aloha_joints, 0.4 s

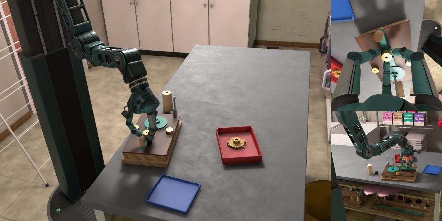R joints 5 13 88 -8 -61 -169, 521 -55 93, 0 0 -100, -96 27 0, 33, tips 0 -25 152, 21 12 153, -21 12 152. Torso joints 821. Base. Camera 1246 -664 747, -61 59 -52, 73 68 -7
[0.095, 0.223, 1.532, -0.133, -1.065, -2.942, 0.22, 0.000, -0.025, 0.152, 0.021, 0.012, 0.153, -0.021, 0.012, 0.152, 0.821, 0.000, 0.000, 0.000]

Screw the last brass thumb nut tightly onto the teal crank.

[0.095, 0.221, 1.536, -0.133, -1.067, -2.943, 0.17, 0.000, -0.020, 0.152, 0.016, 0.009, 0.153, -0.018, 0.010, 0.152, 0.821, 0.000, 0.000, 0.000]
